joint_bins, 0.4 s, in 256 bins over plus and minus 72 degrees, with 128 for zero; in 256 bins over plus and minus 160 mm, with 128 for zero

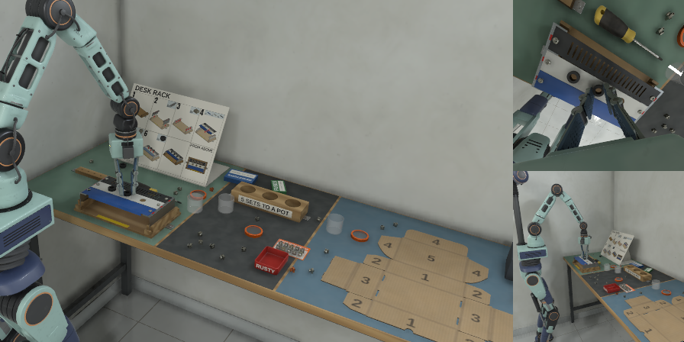R joints 2 30 -13 122 12 30 111, 424 -96 92, 0 -1 -100, 71 -71 1, 24. Torso joints 427. Base. Camera -824 -1027 962, 83 33 -45, 41 -91 9

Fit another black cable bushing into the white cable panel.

129 131 129 127 129 126 127 0 128 128 128 128
